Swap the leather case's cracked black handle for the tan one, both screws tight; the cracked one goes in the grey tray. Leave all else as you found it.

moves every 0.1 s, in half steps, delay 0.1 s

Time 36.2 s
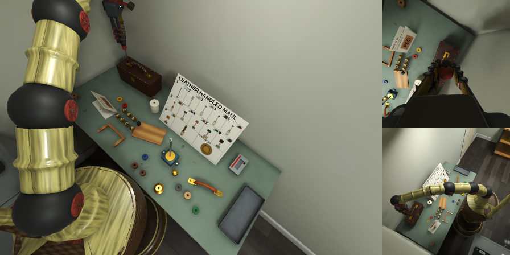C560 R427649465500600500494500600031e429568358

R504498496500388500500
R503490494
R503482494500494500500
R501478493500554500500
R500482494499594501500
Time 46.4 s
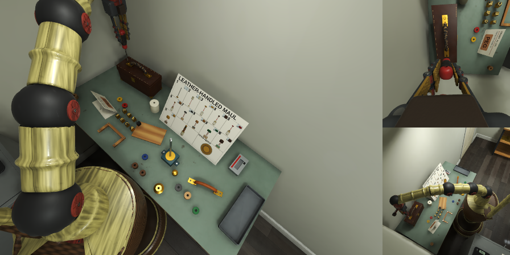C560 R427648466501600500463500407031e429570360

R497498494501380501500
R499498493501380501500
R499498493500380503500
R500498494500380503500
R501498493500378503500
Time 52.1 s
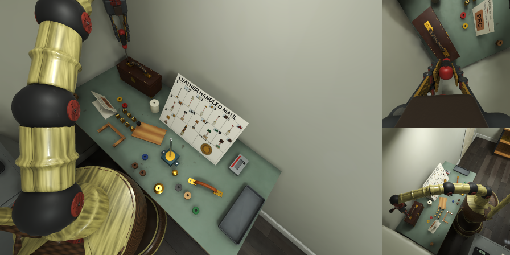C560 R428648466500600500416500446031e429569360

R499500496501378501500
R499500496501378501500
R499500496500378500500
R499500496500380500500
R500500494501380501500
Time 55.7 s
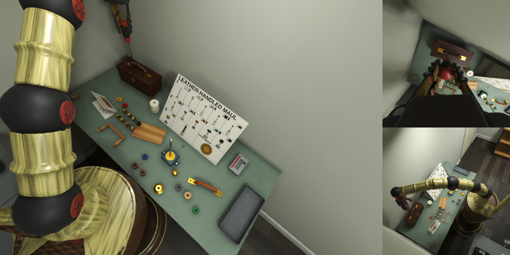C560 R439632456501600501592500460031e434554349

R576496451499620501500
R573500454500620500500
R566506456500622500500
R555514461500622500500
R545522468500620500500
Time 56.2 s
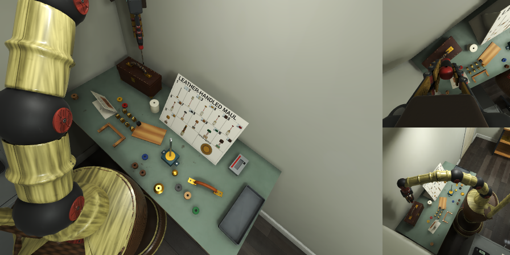C560 R456634446501600501510501401031e441546341

R531532480500620500500
R518538487501620501500
R510540490501620501500
R506534491503622500500
R503522491503622500500
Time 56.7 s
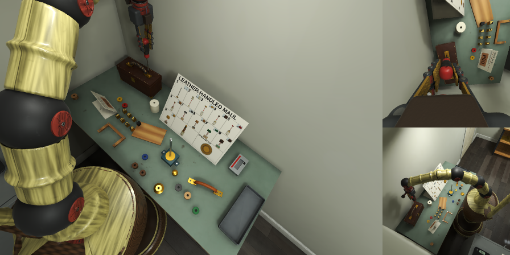C560 R460643443501600501419502442031e443546340

R501516493501614501500
R503502497501574501500
R503500497
hold
hold
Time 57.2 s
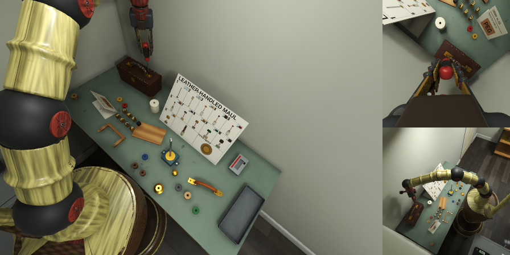C560 R460646443502600502400502492031e443547341

hold
R499500496
R499506496
R500510494500502500500
R501510496500494500500
R500508497501454499500
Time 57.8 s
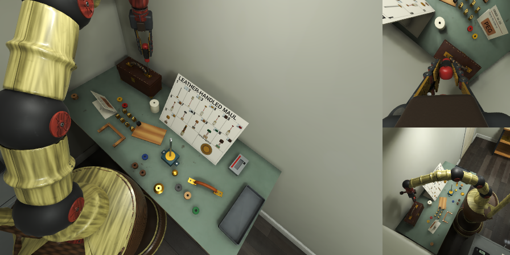C560 R460648442502600502400502491031e443547341

R501506499500410497500
R500502497499384499500
R501502499499380499500
R500502497499380499500
R499502499499380499500
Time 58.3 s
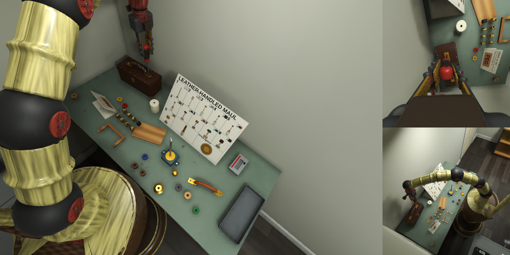C560 R460649443502600502447503415031e443548341

R499500496499378499500
R499500496499378499500
R499500496499378499500
R499500496499380499500
R499500496499380499500
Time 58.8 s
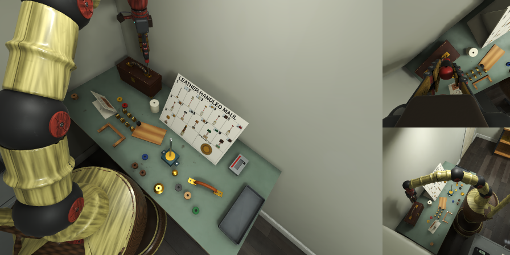C560 R459649443502600502548501412031e443547341

R500500494499380499500
R500500494497380497500
R500500494497380497500
R501500493497378497500
R501500493499378499500
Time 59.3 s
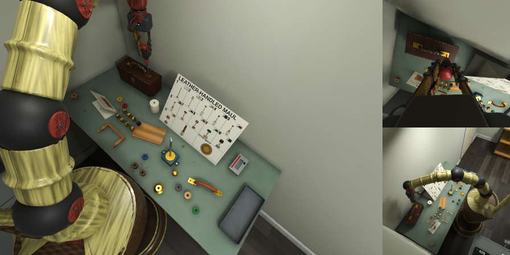C560 R459649442502600502600498498031e442547340

R503500494499380499500
R503500494497380497500
R501500496497380497500
R503500494497380497500
R504500496497380497500
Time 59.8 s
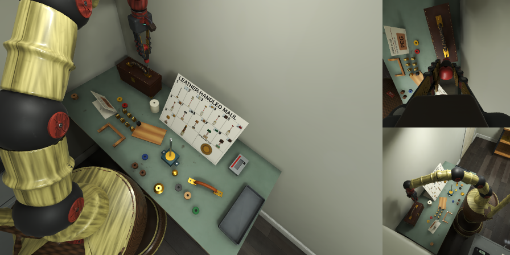C560 R459649442502600502551497586031e443547340

R504500496497378497500
R504500496497378497500
R503498497497388497500
R503490497499436499500
R501482496500494500500
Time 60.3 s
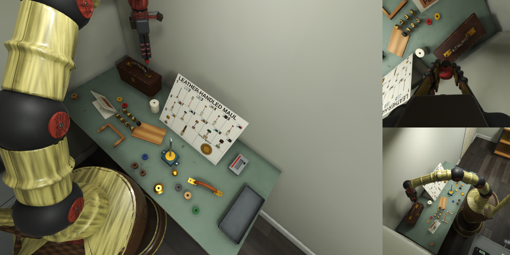C560 R460649442502600502463499593031e443547340

R500478494501556501500
R500484494501596501500
R499492496500614503500
R499496499500616503500
R500496500501618501500
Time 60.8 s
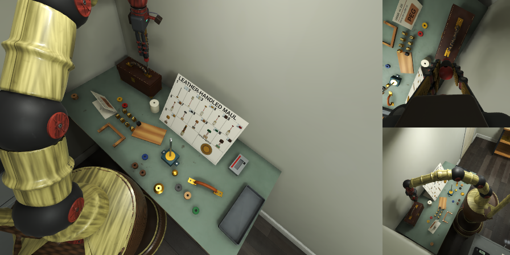C560 R459646442502600502536498593031e443546340

R500498497501618501500
R500496497503618503500
R500496497503618503500
R501496499503618503500
R500496500500618503500
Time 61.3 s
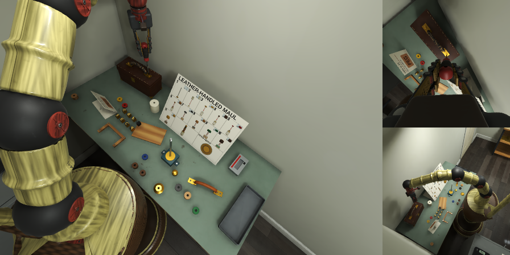C560 R459646442502600502599498517031e442546340

R500496500500618503500
R501496499503618503500
R503496500503618503500
R503494497503620503500
R504496499500620503500
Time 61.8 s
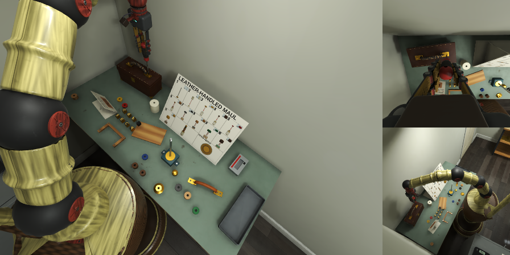C560 R459646443502600502564500424031e443547340

R504496499501618501500
R504496499503618503500
R503496497503618503500
R503494497503618503500
R503496497501618501500
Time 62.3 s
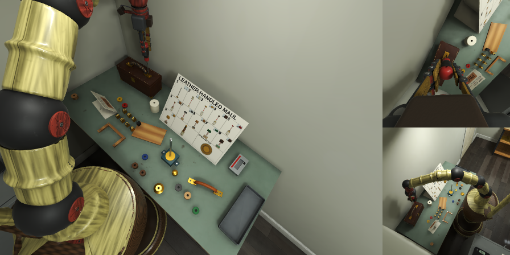C560 R460646443502600502467502406031e443547340

R504496496501618501500
R504496496501618501500
R504494496503620503500
R503496494503612503500
R503496494501572501500
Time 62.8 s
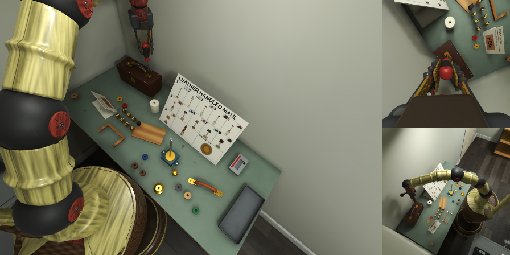C560 R460646443502600502405503470031e443547340

R501496496500530500500
hold
hold
hold
R503504497
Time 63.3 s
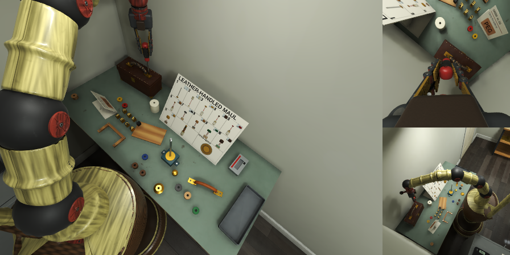C560 R460646443502600502400502492031e443547340

R503512497500492500500
R500514497500454500500
R500506500500410500500
R500502497499386499500
R500500497499380499500
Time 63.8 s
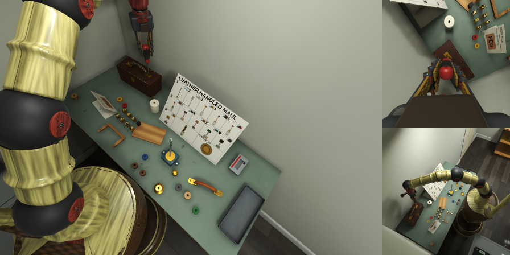C560 R460649443502600502417503444031e443548341

R499500499499380499500
R499500499499380499500
R499500496499380499500
R499500496499378499500
R499500496499378499500
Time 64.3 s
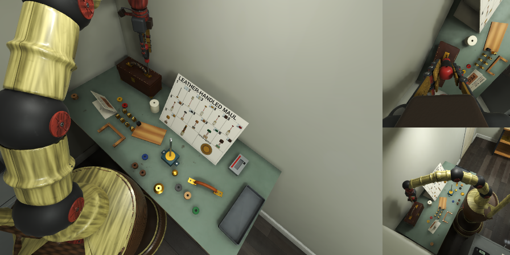C560 R459649443502600502508502400031e443548341

R499500496499380499500
R500500494499380499500
R500500494499380499500
R500500494499380499500
R500500494497380497500
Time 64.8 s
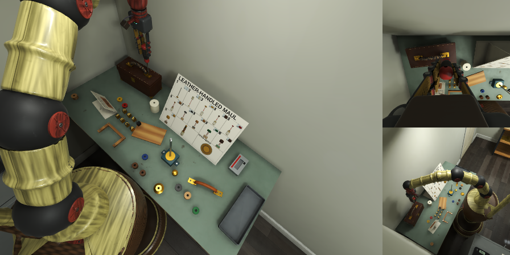C560 R459649443502600502585500448031e443547341

R500500494497378497500
R501500493497378497500
R503500494499380499500
R503500494499380499500
R503500494497380497500
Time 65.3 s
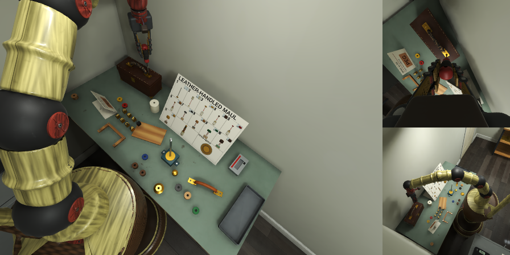C560 R459649442502600503582497557031e443547340

R503500494497380497500
R504500496497380497500
R504500496497378497500
R503500497497378497500
R503498497499388499500
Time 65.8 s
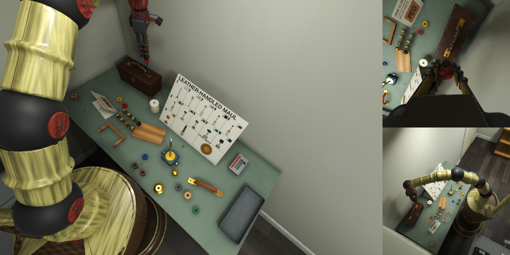C560 R460649442502600502490498599031e443547340

R501490496
R501482496500494500500
R500480494500554500500
R500484494501594501500
R499494496501616501500
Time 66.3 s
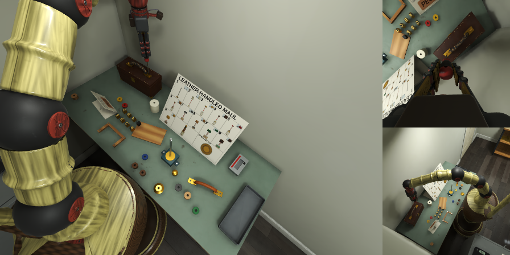C560 R460646442502600502496498600031e443546339

R500496497503618503500
R500498500501618504500
R500496497501618504500
R499496499500618503500
R499496499501618501500
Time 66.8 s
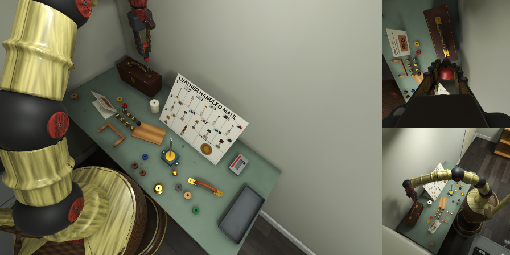C560 R459646442502600502584498555031e443546340

R500496500501618501500
R501496499503618503500
R501496499501618504500
R501496499501618504500
R503496500500618503500
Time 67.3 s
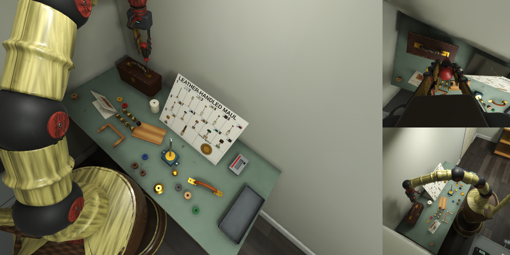C560 R459646442502600502594499466031e442546340

R503496500501618501500
R504494499501620501500
R503494497503620503500
R503494497503618503500
R504496499503618503500
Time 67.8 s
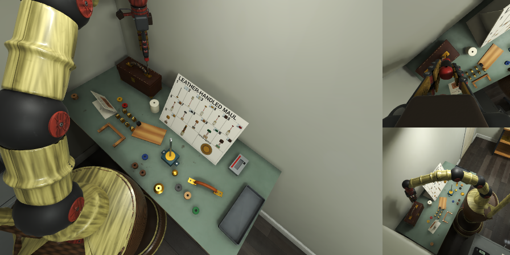C560 R459646443502600502508502400031e443547340

R504496499501618501500
R504496496501618501500
R504496496501618501500
R504496496503618503500
R503496494503618503500
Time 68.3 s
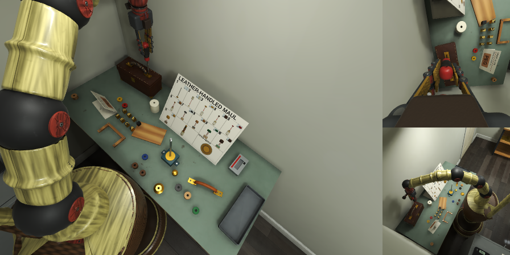C560 R460646443502600502418503442031e443547340

R503496494503612503500
R501496496501574501500
Re503522514
hold
R503496497500500500500
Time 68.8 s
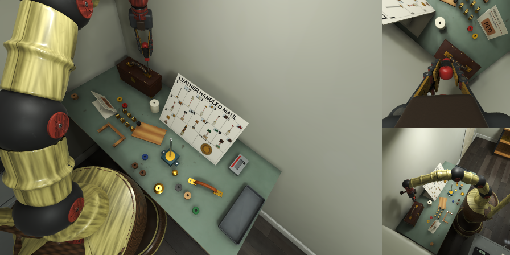C560 R460646443502600502400502492031e443547340

hold
R501496496
hold
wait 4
R501506499
R501514499499494501500
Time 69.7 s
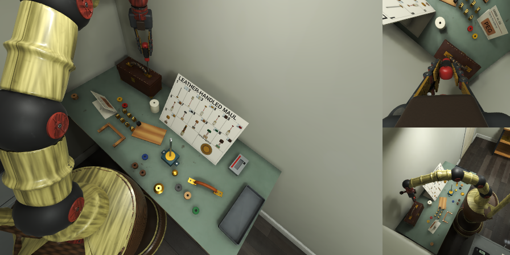C560 R460646443502600502400502492031e443547340

R501514499499454501500
R501506499499410499500
R500502497500384497500
R500500497500380497500
R500500497499380499500
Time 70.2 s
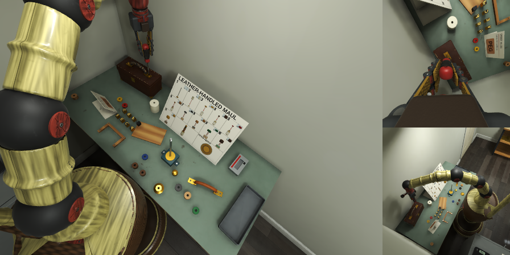C560 R460649443502600502423503436031e443548341

R500500497499380499500
R500500497499378499500
R499500496499378499500
R499500496499378499500
R499500496499380499500
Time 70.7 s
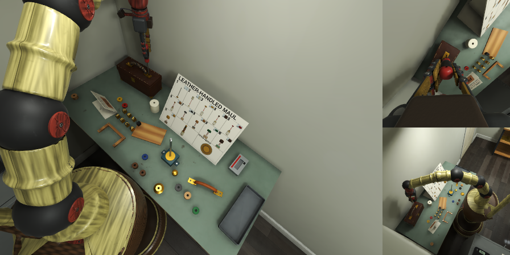C560 R459649443502600502518501402031e443548341

R500500494499380499500
R500500494499380499500
R500500494499378499500
R500500494499378499500
R501500493499378499500
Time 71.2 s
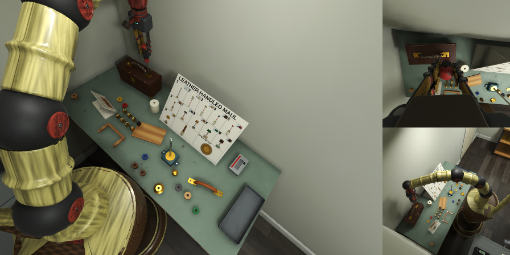C560 R459649443502600502594499467031e443548341

R501500493499380499500
R501500493499380499500
R501500496499380499500
R501500496499378499500
R501500496499378499500
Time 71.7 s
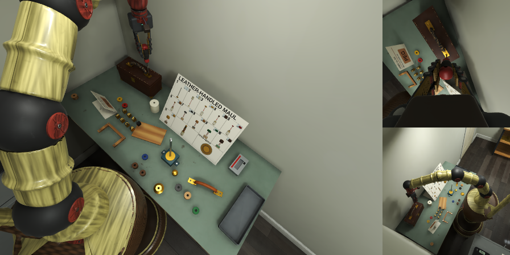C560 R459648442502600502576497566031e443548340

R503500494499378499500
R504500496499380499500
R503500497499380499500
R503498497499388499500
R501492496
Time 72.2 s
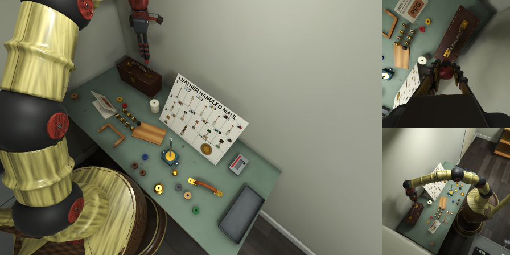C560 R460648442502600502480498598031e443548340

R501484496500494500500
R500480494501554501500
R499484496501594501500
R500492497500614503500
R499496499500618503500
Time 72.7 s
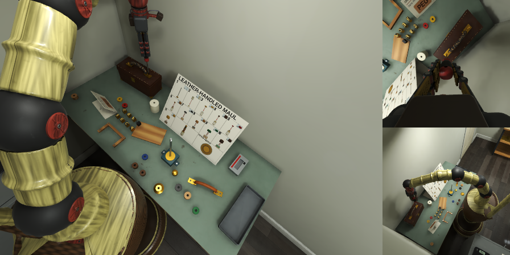C560 R459646442502600502506498600031e443547340

R500496500500618503500
R500496497501618501500
R500494497501618501500
R500496497501618501500
R500496500503618503500
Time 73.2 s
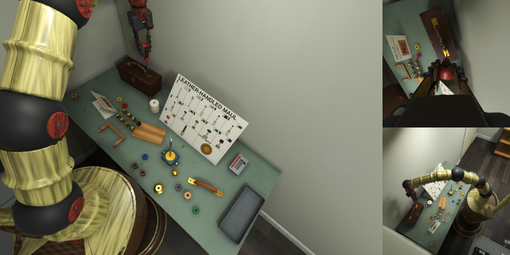C560 R459646442502600502589498546031e442547340

R500498500503618503500
R501496499501618504500
R501496499500618503500
R503494500501618501500
R503496500501618501500
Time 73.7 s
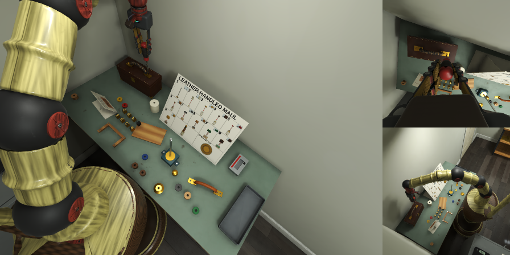C560 R459646443502600502585499447031e443547340

R503496497503618503500
R503496497503620503500
R503496497503620503500
R504496499500618503500
R506496497500618503500
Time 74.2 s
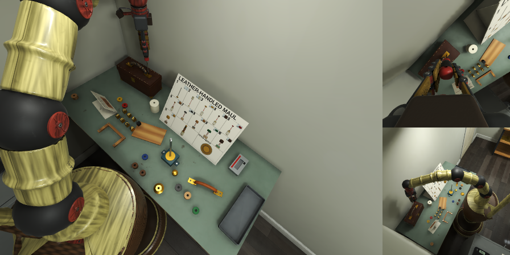C560 R459646443502600502497502400031e443547341

R506496497501618501500
R504494496503618503500
R503494494503618503500
R503496494501618501500
R501498496501612501500
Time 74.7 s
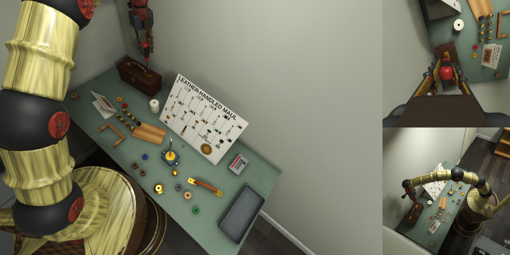C560 R460646443501600502413502451031e443547340

R501498496501574501500
hold
hold
R503496497500500500500
hold
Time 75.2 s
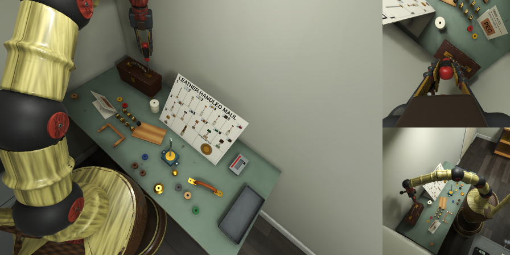C560 R460646443502600502400502492031e443547340

hold
R500496497
R500500497
R500508497
R500512497500476500500
R500508497499430499500
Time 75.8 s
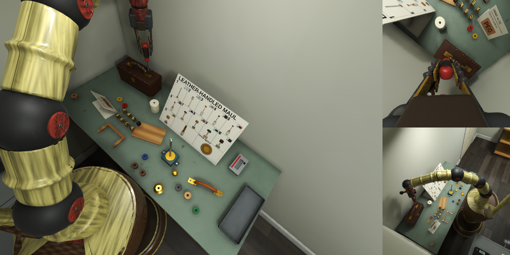C560 R460647443502600502400502492031e443547340

R500502497499394499500
R500500497499382499500
R500500497499380499500
R500500497499380499500
R499500496499380499500
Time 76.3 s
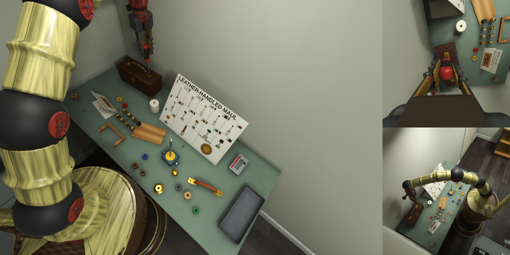C560 R460648443502600502447503415031e443548341

R499500496499380499500
R499500496499378499500
R499500496499378499500
R500500494499380499500
R500500494499380499500
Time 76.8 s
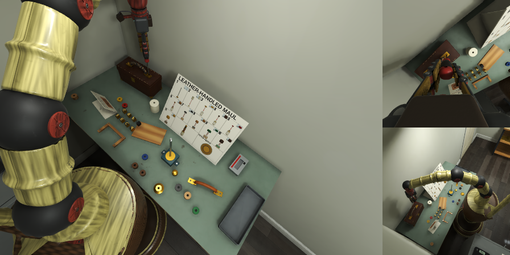C560 R459648443502600502548501412031e442548341

R500500494499380499500
R500500494499380499500
R501500496499378499500
R501500496499378499500
R503500494499380499500
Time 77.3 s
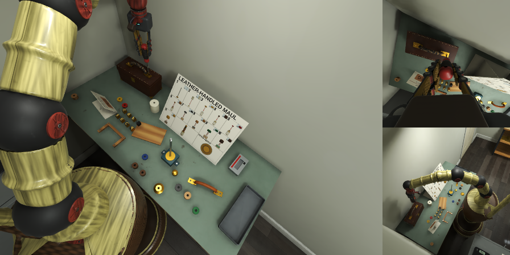C560 R459648442502600502599498488031e442547340

R503500494499380499500
R503500494499380499500
R501500496497380497500
R501500496497380497500
R503500497497378497500
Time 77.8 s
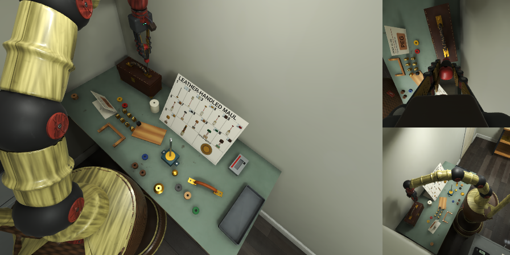C560 R459648442502600502551497586031e443547340

R504500496499378499500
R504500496499380499500
R503494497499410499500
R500486497499464499500
R500480497500526500500
